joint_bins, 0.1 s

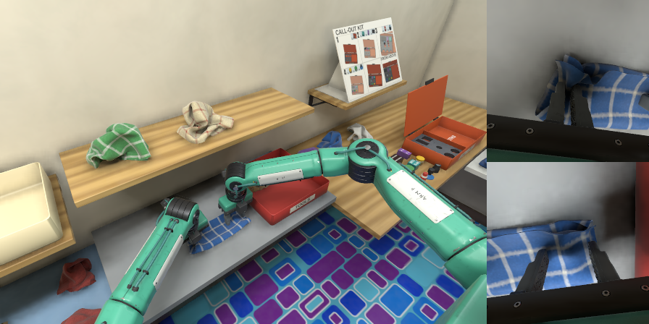R joints 98 14 -112 68 -80 71 -129, 727 -66 855, 10 0 -100, 1 -100 0, 54. L joints 80 27 -80 81 74 -76 55, 727 98 862, 25 -17 -95, 1 -98 18, 8. Torso joints 549. Base. Camera 183 281 1605, 64 -46 -61, -58 -81 -1

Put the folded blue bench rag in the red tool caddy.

128 128 128 128 128 128 128 115 128 128 128 128 128 128 128 10 128 128 128 128
